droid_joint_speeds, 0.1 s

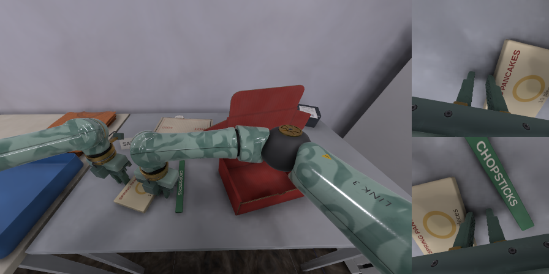R joints 99 -10 -94 81 114 -99 138, 439 141 15, 2 6 -100, -28 -96 -7, 21. L joints 99 62 -93 112 117 -97 63, 484 289 16, -2 -7 -100, -29 -96 7, 21. Torso joints 202. Base. Head 0 40. Camera 214 0 443, 76 0 -65, 0 -100 0

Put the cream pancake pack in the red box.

[-0.01, -0.04, 0.00, -0.05, 0.00, 0.00, -0.02, 0.81, -0.01, -0.02, 0.00, 0.00, -0.01, 0.01, 0.02, 0.81, 0.000, 0.000, 0.000, 0.00, 0.00, 0.00]
